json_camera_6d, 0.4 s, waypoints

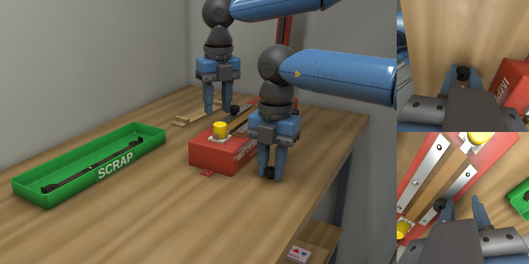R 46 -59 984, 0 92 39, -93 15 -33, 36. L 151 80 847, 2 92 40, -85 -20 49, 25. Camera 428, -1 -92 -40
{"right": {"position": [0.046, -0.059, 0.984], "rotation": [0.364, 0.363, -0.858, -0.931, 0.145, -0.334], "gripper": 0.036}, "left": {"position": [0.151, 0.080, 0.847], "rotation": [-0.526, 0.344, -0.778, -0.850, -0.196, 0.488], "gripper": 0.025}}

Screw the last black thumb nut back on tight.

{"right": {"position": [0.058, -0.066, 1.002], "rotation": [0.367, 0.362, -0.857, -0.930, 0.158, -0.331], "gripper": 0.037}, "left": {"position": [0.153, 0.079, 0.847], "rotation": [-0.525, 0.344, -0.779, -0.851, -0.197, 0.487], "gripper": 0.000}}
